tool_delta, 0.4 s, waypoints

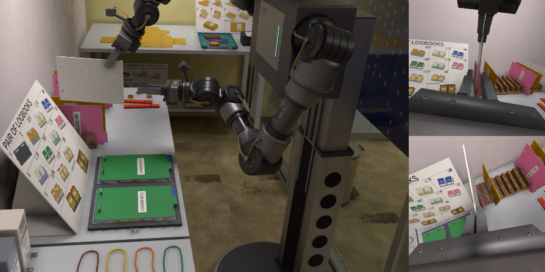R -277 457 1361, -57 82 3, 5 0 100, 2. L -172 533 1348, -100 2 5, 5 13 99, 20. Base. Camera 1616, 2 46 89, 100 -5 0

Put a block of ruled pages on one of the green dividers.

R500501500500499499498 L512507540498502485503 B500500500
